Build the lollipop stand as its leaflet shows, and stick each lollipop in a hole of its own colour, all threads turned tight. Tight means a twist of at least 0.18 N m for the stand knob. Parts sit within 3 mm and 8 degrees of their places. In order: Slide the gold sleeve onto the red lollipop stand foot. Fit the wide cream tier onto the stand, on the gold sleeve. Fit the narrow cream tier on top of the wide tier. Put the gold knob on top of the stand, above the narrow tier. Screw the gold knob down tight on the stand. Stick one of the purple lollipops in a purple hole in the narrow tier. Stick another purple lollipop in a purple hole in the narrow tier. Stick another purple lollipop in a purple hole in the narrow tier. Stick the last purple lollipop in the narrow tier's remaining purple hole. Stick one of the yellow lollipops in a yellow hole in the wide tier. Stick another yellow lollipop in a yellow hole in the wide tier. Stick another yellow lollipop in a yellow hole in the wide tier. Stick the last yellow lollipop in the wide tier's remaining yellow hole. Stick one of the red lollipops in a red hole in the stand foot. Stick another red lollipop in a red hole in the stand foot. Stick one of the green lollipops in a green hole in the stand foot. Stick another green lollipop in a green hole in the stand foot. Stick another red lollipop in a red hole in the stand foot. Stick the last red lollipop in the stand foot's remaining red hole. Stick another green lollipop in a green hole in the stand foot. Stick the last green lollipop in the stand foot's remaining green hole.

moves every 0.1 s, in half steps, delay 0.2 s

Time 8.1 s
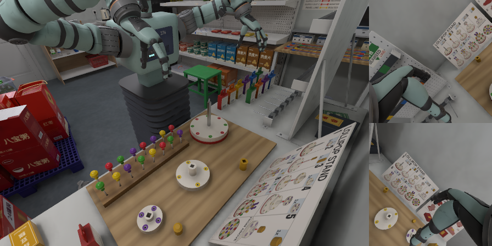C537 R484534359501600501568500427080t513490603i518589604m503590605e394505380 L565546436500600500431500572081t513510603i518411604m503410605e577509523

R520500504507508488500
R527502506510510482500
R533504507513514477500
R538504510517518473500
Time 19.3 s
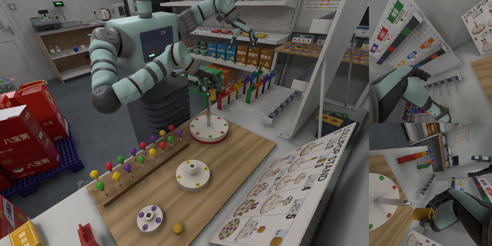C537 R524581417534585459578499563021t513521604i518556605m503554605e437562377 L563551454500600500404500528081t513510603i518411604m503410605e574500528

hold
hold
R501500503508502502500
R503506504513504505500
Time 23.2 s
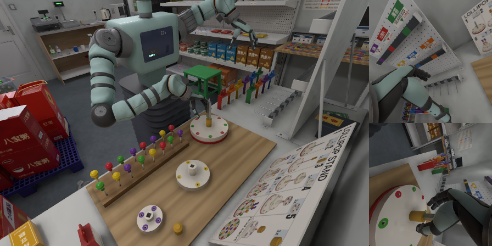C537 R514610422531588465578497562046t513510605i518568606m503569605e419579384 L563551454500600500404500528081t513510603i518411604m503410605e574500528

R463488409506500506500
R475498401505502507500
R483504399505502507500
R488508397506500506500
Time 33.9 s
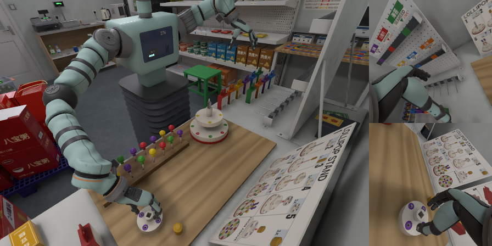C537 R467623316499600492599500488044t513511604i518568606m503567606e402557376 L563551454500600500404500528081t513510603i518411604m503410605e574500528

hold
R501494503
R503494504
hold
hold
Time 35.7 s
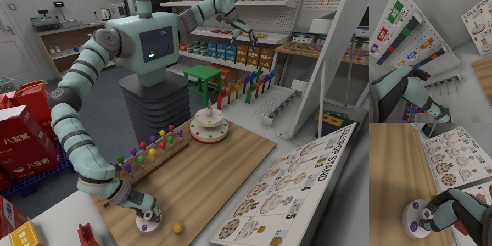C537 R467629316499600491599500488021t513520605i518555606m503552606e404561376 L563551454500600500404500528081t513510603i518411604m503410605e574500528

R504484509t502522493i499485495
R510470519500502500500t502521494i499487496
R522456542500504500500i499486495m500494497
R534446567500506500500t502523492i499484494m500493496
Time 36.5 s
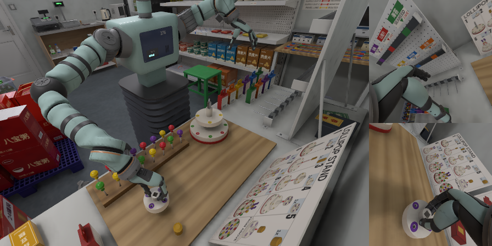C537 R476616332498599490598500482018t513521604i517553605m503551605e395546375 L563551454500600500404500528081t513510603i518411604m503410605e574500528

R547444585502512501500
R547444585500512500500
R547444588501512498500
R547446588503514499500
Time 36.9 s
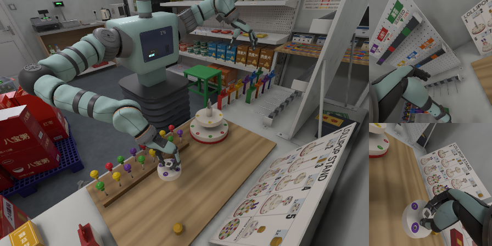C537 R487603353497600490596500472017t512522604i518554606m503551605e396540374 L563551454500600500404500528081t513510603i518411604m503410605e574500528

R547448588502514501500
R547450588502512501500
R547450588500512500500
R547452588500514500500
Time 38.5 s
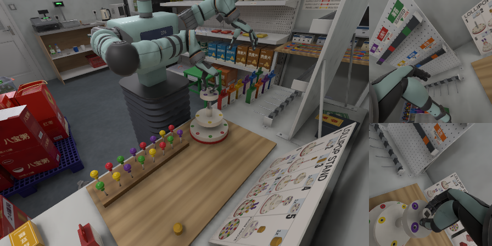C537 R525580420495600492584500445017t512522604i518554606m503551605e457532380 L563551455500600500404500528081t513510603i518411604m503410605e574500528

hold
hold
hold
R497498501t505527490i499481492m501493497
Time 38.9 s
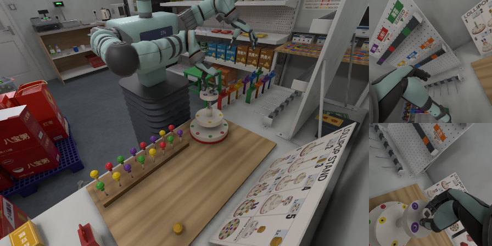C537 R524580420495600492584500445017t512522604i518554606m503551605e457532379 L563551454500600500404500528081t513510603i518411604m503410605e574500528

hold
hold
R496498500500502500500
hold
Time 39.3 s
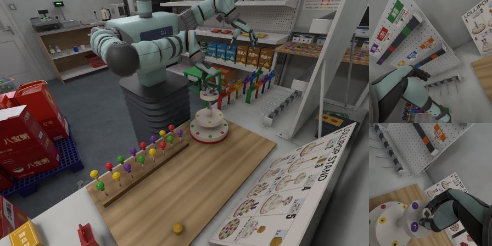C537 R524580420495600492584500445017t513522604i518554606m503550605e457532379 L563551454500600500404500528081t513510603i518411604m503410605e574500528

R497496501501502498500
R496498498501506494500
R495504497501508494500
R496512498
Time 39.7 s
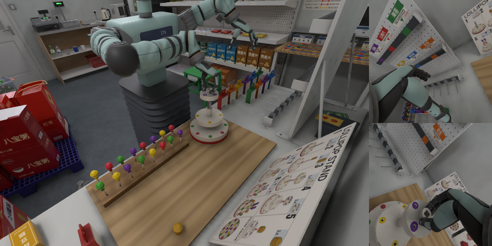C537 R524580419496600493583499444017t514522604i518554606m503550605e457532379 L563551454500600500404500528081t513510603i518411604m503410605e574500528

R497520501
R497526501
R497534501
R497546501
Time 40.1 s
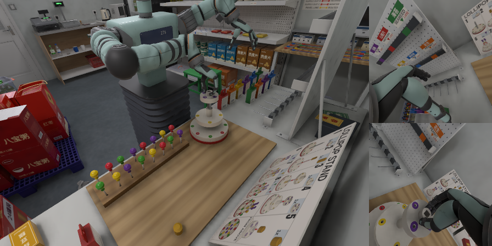C537 R524584419498600493581498441017t514522604i518554606m503550605e457536379 L563551454500600500404500528081t513510603i518411604m503410605e574500528

R497544501
R497524501
R497508501t502526490i499480492m501494498
hold
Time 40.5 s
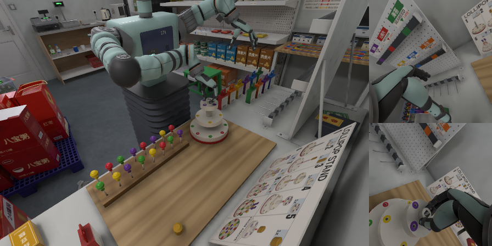C537 R524594419498600494581498441017t514522604i518554606m503550605e456542380 L563551454500600500404500528081t513510603i518411604m503410605e574500528

hold
Rt501520493i499485495m500495498
Rt501507498i500495498m500498499
Rt500499500i500501500m500501500
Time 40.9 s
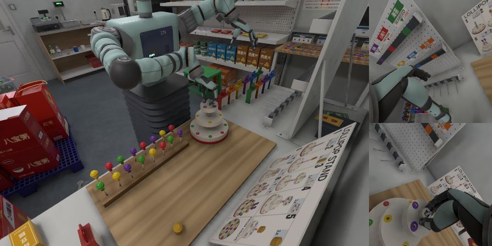C537 R524595419498600493581498441019t514521604i518555606m503551605e456543380 L563551454500600500404500528081t513510603i518411604m503410605e574500528

Rt500499500i500501500
Rt500498500i499502500m500502500
Rt500498500i499502500m500503500
Rt500495500i500506500m500508500
R497496501t500491500i500510500m500514500
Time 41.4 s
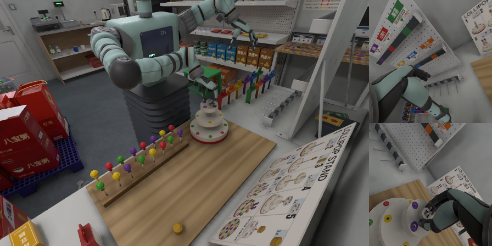C537 R524595419498600493581498441023t514519604i518557606m503553605e456543380 L563551454500600500404500528081t513510603i518411604m503410605e574500528

R497494501t499491500i500510500m500513500
R497490501t499495500
R496480500
R492474493
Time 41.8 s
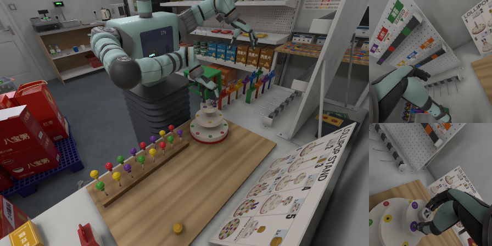C537 R524594419498600494581498441044t513511604i518567606m503567605e456542380 L563551454500600500404500528081t513510603i518411604m503410605e574500528

R481480469500504500500
R468488441501506498500
R460498419501508498500
R459506404502512501500
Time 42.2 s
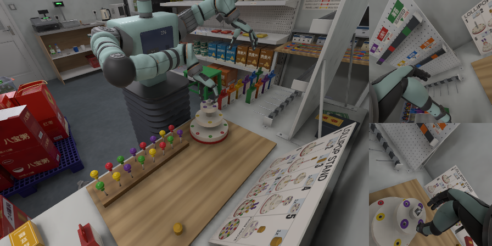C537 R519590410499600494579497439045t513510604i518568606m503568605e449539376 L563551455500600500404500528081t513510603i518411604m503410605e574500528

R463512402502514501500
R466518404501514498500
R470524406501514498500
R471526404500514500500
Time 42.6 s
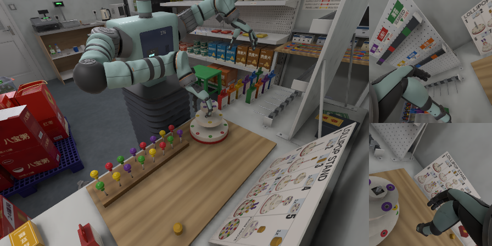C537 R512593390498600496573498432045t513510604i518568606m503568605e431540371 L563551454500600500404500528081t513510603i518411604m503410605e574500528

R471528404500514500500
R470530406501516498500
R470532406501516498500
R472532407501516498500
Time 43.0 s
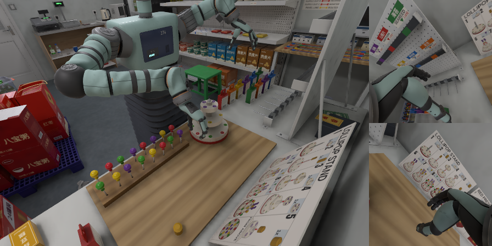C537 R506600369498600497565499424045t513510604i518568606m503568605e420543370 L563551454500600500404500528081t513510603i518411604m503410605e574500528

R473532408499516497500
R472532407499516497500
R472534407501516498500
R473534408501516498500e506512501
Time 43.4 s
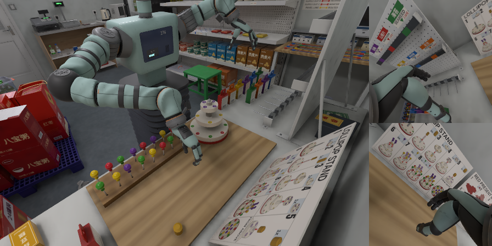C537 R500608347499600499555500417045t513510604i518568606m503568605e415546371 L563551454500600500404500528081t513510603i518411604m503410605e574500528

R474534410499514497500
R475534409498514499500
R473536408498512499500
R475536413499512497500
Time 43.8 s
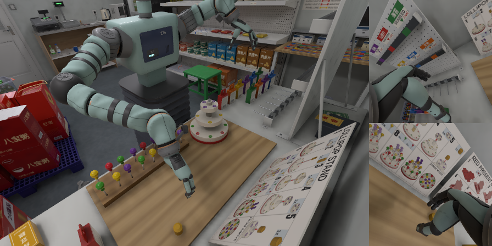C537 R494617326499600500546500411045t513510604i518568606m503568605e417549371 L563551454500600500404500528081t513510603i518411604m503410605e574500528

R479530427499510497500
R484522446498506499500
R492512473
hold
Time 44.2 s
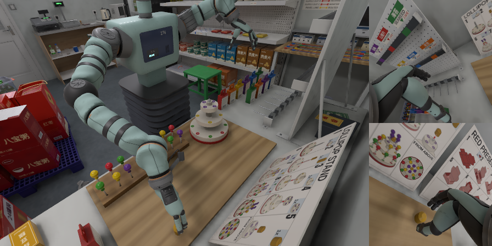C537 R489625308500600501539500408045t513510604i518568606m503568605e424554373 L563551454500600500404500528081t513510603i518411604m503410605e574500528

hold
hold
hold
hold
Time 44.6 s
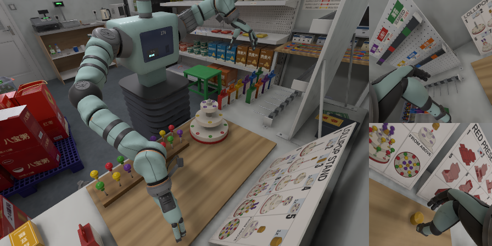C537 R489625308500600500539500408045t513510604i518568606m503568605e424555373 L563551454500600500404500528081t513510603i518411604m503410605e574500528

R503496504
hold
R503496504
hold
hold
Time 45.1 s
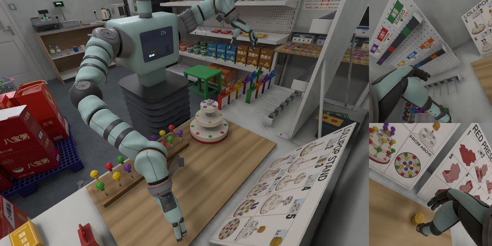C537 R490625308500600500539500408045t513510604i518568606m503568605e425555373 L563551454500600500404500528081t513510603i518411604m503410605e574500528

R498496504
Re508492498
Re512480495
Re517476494
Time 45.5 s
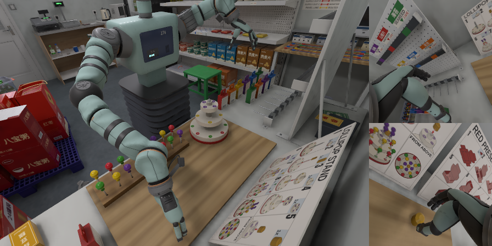C537 R490625308500600500539500408045t513510604i518568606m503568605e425554373 L563551454500600500404500528081t513510603i518411604m503410605e574500528

Re516476495
hold
Re513492498
hold
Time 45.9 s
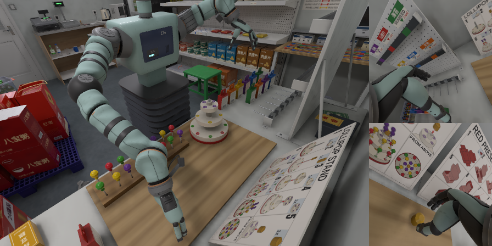C537 R490625308501600500539500408045t513510604i518568606m503568605e427549372 L563551454500600500404500528081t513510603i518411604m503410605e574500528

hold
hold
R498506504t500505500i500496500m500495500
R496518503502502501500t500506500i500495500
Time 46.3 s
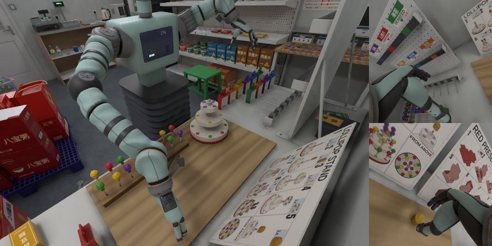C537 R489625308500600500539500408045t513510604i518568606m503568605e428548372 L563551454500600500404500528081t513510603i518411604m503410605e574500528

R496524503i500494500m500495500
R498526504t500505500i500493500m500495500
R499518502t500504500i500493500m500495500
R501510503t500504500i500493500m500495500
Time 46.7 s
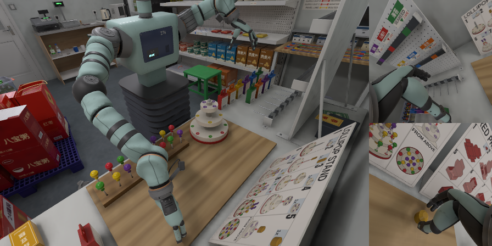C537 R489631308500600501539501408031t513517604i518560606m503561605e430552373 L563551454500600500404500528081t513510603i518411604m503410605e574500528

R498504504t500504500i500493499m500495500
Rt500504500i500493499m500495500
Rt500499500i500498500m500495500
Rt500499500i500499500m500495500
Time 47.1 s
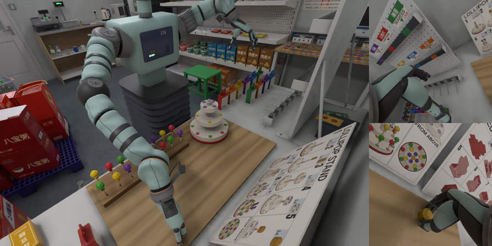C537 R489633308500600501539501408023t513519605i518554606m503555605e431554373 L563551454500600500404500528081t513510603i518411604m503410605e574500528

Rm500495500
R500494504m500494500
R501482510498496499500t500507499i500495499m500498499
R503470520498492499500t501516497i500490497m500497498
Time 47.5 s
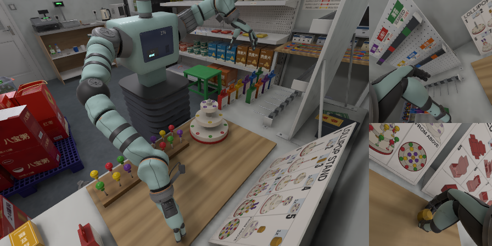C537 R489633308500600501539501408023t513517605i518554606m503551606e431554373 L563551454500600500404500528081t513510603i518411604m503410605e574500528

R511456543500484500500t502523493i499486495m501495496
R520446563500474500500t502525492i499485494m501493496
R521444573502466501500t502525492i499484494
R522446576502462501500
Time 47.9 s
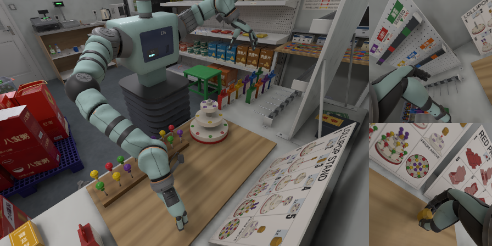C537 R492624316500600499550499413018t513521604i518553605m504551605e423546371 L563551454500600500404500528081t513510603i518411604m503410605e574500528

R521450573503462499500
R520454568503462499500
R521456566500462500500e487466499
R520458563500462500500
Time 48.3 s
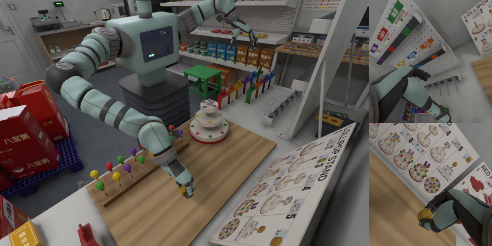C537 R496614332500600500572500431018t513521605i518552605m504551605e416538370 L563551454500600500404500528081t513510603i518411604m503410605e574500528

R518458563503462499500
R519460561503462499500
R517462560502462501500
R517462560502462501500
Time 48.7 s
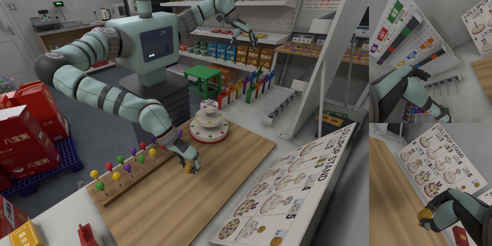C537 R501605347500600500590500457018t513521605i518552605m504551605e413532370 L563551454500600500404500528081t513510603i518411604m503410605e574500528

R518464558500462500500
R520466559501462498500
R519466561503462499500
R517468560502462501500
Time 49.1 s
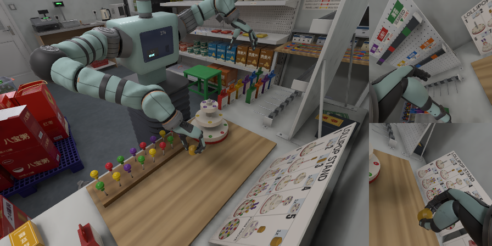C537 R505598359500600500599500485018t513521605i518552605m504551605e413529370 L563551454500600500404500528081t513510603i518411604m503410605e574500528

R517468560500462500500
R519468561501462498500
R519470561500462500500
R518472563500462500500
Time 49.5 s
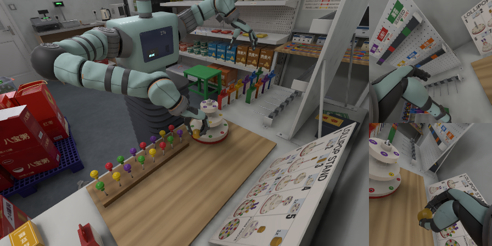C537 R509592371500600500599500510018t513521605i518552605m504551605e415528370 L563551454500600500404500528081t513510603i518411604m503410605e574500528

R519474565502464501500t502517495i499488496m500496499
R520474568502464501500t502519494i499487495m500495498
R520476568500462500500t502517495i499488496m500496499e538498501
R522478572500462500500m500495498
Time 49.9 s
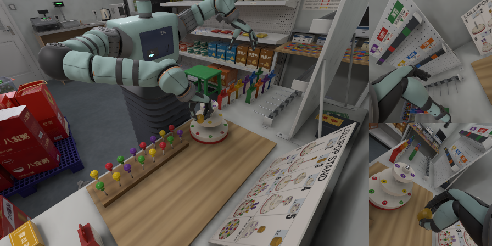C537 R513586385500600500592500538018t513521604i518552605m504551605e421528370 L563551454500600500404500528081t513510603i518411604m503410605e574500528

R522482576502464501500
R523484582501464498500
R525490587501462498500
R526496590500464500500
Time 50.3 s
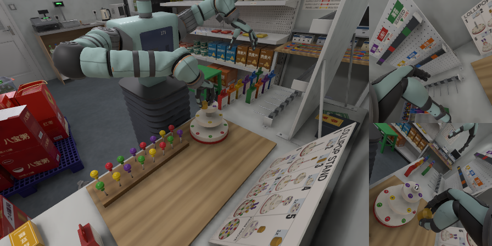C537 R519583401500600500578500563019t513521604i519553606m503551605e431528371 L563551454500600500404500528081t513510603i518411604m503410605e574500528

R523502579500472500500
R517504560500480500500
R508502532
R500500509501498498500
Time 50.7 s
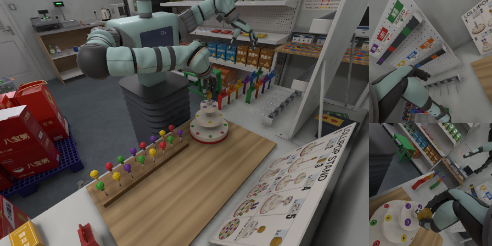C537 R524583418500600500561500579018t513521604i519553606m503551605e444531374 L563551454500600500404500528081t513510603i518411604m503410605e574500528

hold
hold
R497496501
hold
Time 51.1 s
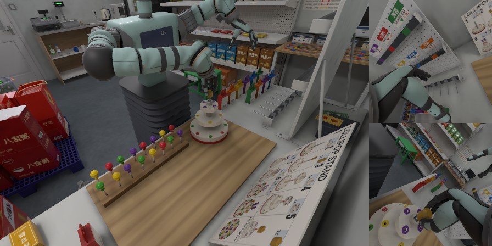C537 R524584419500600500561500580018t513521604i519553606m503551605e444531374 L563551454500600500404500528081t513510603i518411604m503410605e574500528

hold
R496496500
hold
hold
hold
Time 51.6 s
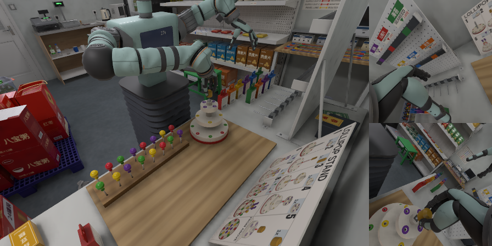C537 R524584419500600500561500579018t513521604i519553606m503551605e444531374 L563551454500600500404500528081t513510603i518411604m503410605e574500528

R500506504504500497500
R500512504506500497500e498514499
R499514502
R499514502
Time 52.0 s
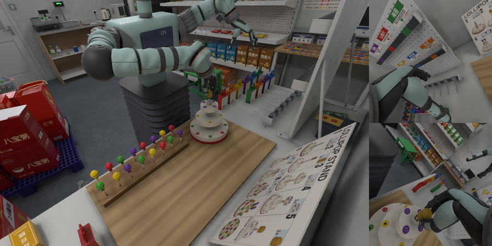C537 R524585420501600502561497579018t513521604i519553606m503551605e444533374 L563551454500600500404500528081t513510603i518411604m503410605e574500528

R497512501
R497510501
R497506501
R497502501500502500500
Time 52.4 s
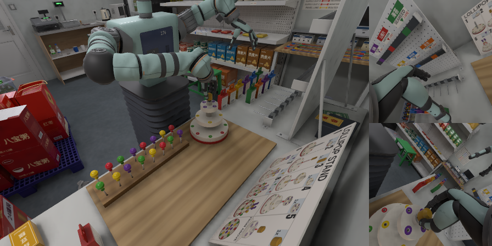C537 R524588420502600503561496579018t513521604i519553606m503551605e444535374 L563551454500600500404500528081t513510603i518411604m503410605e574500528

R497500501500516500500
R497498501501532498500i498487495
R497500501500556500500t503518494i498485494m500494497
R497500501500576500500t503521493i499484493m500493497
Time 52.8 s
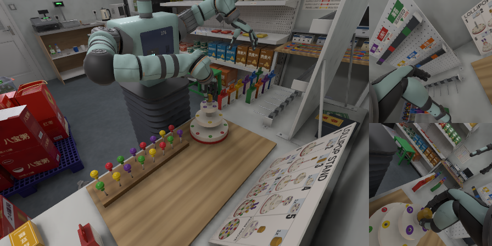C537 R524589420502600503570496571018t513521604i518553606m503552605e442533373 L563551454500600500404500528081t513510603i518411604m503410605e574500528

R497500501500582500500t503522493i499482493m501492497e497474501
R497500501500588500500m501493497e504518500
R497498501500594500500
R498498499499602497500
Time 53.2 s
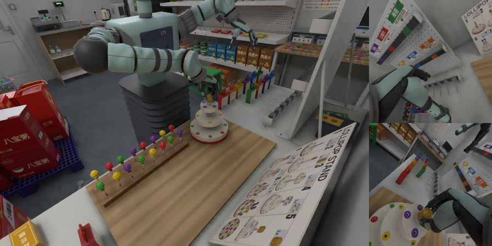C537 R524589419502600501597498526018t513522604i518553605m503551605e442528373 L563551455500600500404500528081t513510603i518411604m503410605e574500528

R498500499498608499500
R500500500498610499500
R500498500496608498500
R498498499496592500500e586440564
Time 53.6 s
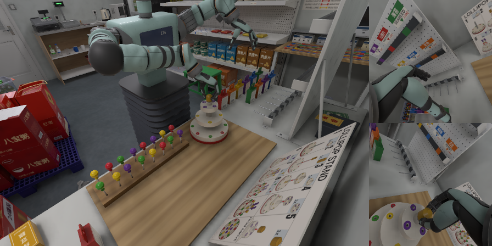C537 R524589419503600499581498441018t514521604i516553605m504551605e456527379 L563551454500600500404500528081t513510603i518411604m503410605e574500528

R500498500497570501500
R498498499497540501500t501523492m500494498
R498498499497514501500
hold
